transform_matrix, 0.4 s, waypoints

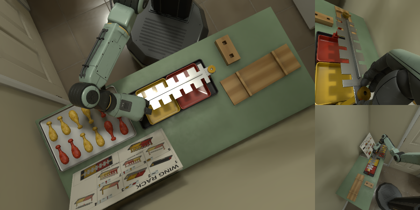R 643 73 1016, 0 0 -100, -11 99 0, 28, tips 19 33 149, 31 80 150, 8 80 150, -14 48 80. Base. Camera 720 199 2028, -11 -5 -99, -31 95 -1
matrix: -0.994 -0.109 0.001 0.643 -0.109 0.994 0.001 0.073 -0.001 0.001 -1.000 1.016; gripper: 0.028; thumb: 0.019 0.033 0.149; index: 0.031 0.080 0.150; middle: 0.008 0.080 0.150; ring: -0.014 0.048 0.080
base: 0.000 0.000 0.000

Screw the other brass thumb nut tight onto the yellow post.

matrix: -0.999 0.047 0.002 0.642 0.047 0.999 -0.008 0.073 -0.003 -0.007 -1.000 1.017; gripper: 0.008; thumb: 0.020 0.039 0.148; index: 0.031 0.074 0.150; middle: 0.008 0.076 0.150
